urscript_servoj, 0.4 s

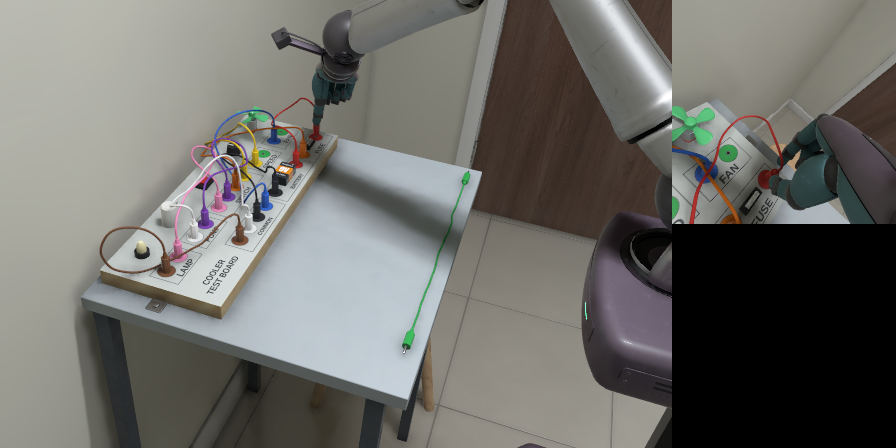R joints 21 52 -1 74 -46 33 90, 652 -309 894, 14 4 -99, 27 -96 0, 5, tips 15 32 124, 16 61 126, 7 44 72, -10 40 65, -22 39 58. Torso joints 670. Base. Camera 288 787 1534, 22 -76 -61, -94 -32 7
servoj([0.3737, 0.9010, -0.0209, 1.2928, -0.8088, 0.5799, 1.5756])
rq_move(241)
set_thumb([0.015, 0.032, 0.124])
set_index([0.016, 0.061, 0.126])
set_middle([0.007, 0.044, 0.072])
set_ring([-0.010, 0.040, 0.065])
set_little([-0.022, 0.039, 0.058])
set_torso([0.670])
set_base([0.000, 0.000, 0.0000])

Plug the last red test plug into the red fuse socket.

servoj([0.3736, 0.9059, -0.0234, 1.2932, -0.8093, 0.5742, 1.5783])
rq_move(255)
set_thumb([0.015, 0.040, 0.124])
set_index([0.016, 0.051, 0.126])
set_middle([0.007, 0.044, 0.075])
set_ring([-0.010, 0.040, 0.066])
set_little([-0.022, 0.039, 0.060])
